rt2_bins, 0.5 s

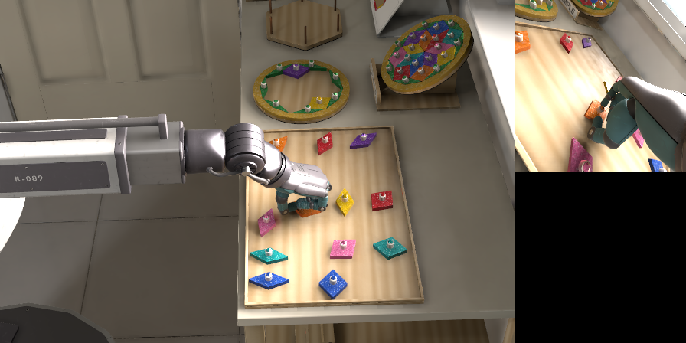R 663 226 13, 1 0 -100, 83 56 0, 8, tips 18 29 104, 18 66 105, 6 36 87, -8 31 78, -18 32 70. Camera 874 -870 1154, -19 70 -68, 97 22 -4

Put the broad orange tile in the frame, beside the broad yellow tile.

0 128 128 127 128 128 128 237 128 130 128 128 127 128 128 128 128 128 128 128 128 128 128
